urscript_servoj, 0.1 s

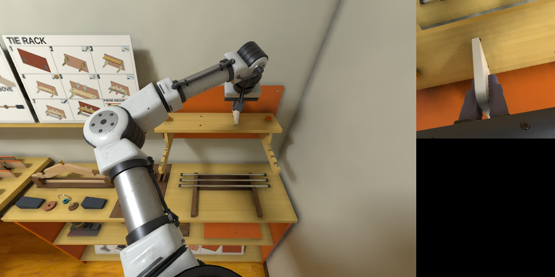R joints -39 107 72 99 -84 -90 -61, 815 -110 432, 50 0 -87, 0 100 0, 10. Torso joints 684. Base. Head 0 39. Camera 256 0 731, 78 0 -63, 0 -100 0
servoj([-0.6847, 1.8730, 1.2621, 1.7194, -1.4593, -1.5698, -1.0635])
rq_move(232)
set_torso([0.684])
set_base([0.000, 0.000, 0.0000])
set_head([0.0002, 0.6822])

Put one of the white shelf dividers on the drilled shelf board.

servoj([-0.6871, 1.8661, 1.2673, 1.7262, -1.4509, -1.5644, -1.0671])
rq_move(254)
